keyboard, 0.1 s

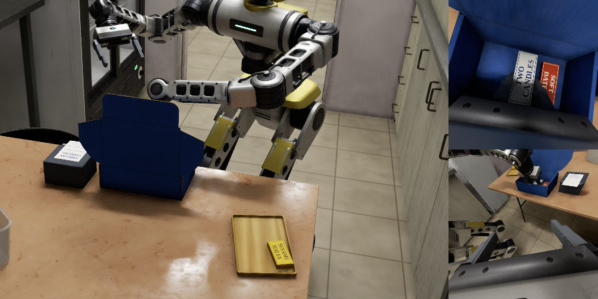R -273 680 1796, 45 53 -72, -86 3 -52, 110. L -147 829 1394, -9 87 -49, -98 0 19, 42. Base. Camera 1518, 3 48 88, 100 -6 0

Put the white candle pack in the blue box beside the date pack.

L> f1 x3
